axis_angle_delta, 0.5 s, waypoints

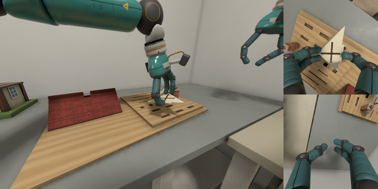R 490 -483 199, 17 12 -98, 78 60 21, 16, tips 0 -17 145, 12 16 147, -12 16 147. L 477 -147 73, 6 -31 -95, -73 64 -25, 47, tips 0 35 131, 12 -29 131, -12 -30 131. Base. Head -9 18. Camera 187 -15 187, 94 -15 -31, -16 -99 0

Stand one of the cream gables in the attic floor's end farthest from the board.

right position: -1.7 5.0 -0.3; rotation: 0.36 -0.36 0.86 20.3; gripper: 1.6; thumb: 0.0 0.0 0.0; index: 0.0 0.0 0.0; middle: 0.0 0.1 0.0
left position: -1.1 -7.4 2.8; rotation: -0.94 -0.07 -0.33 18.7; gripper: 3.2; thumb: 0.0 -0.5 -0.2; index: 0.0 0.3 -0.1; middle: 0.0 0.4 -0.1
base: 0.0 0.0 0.0
head: -0.2 0.0
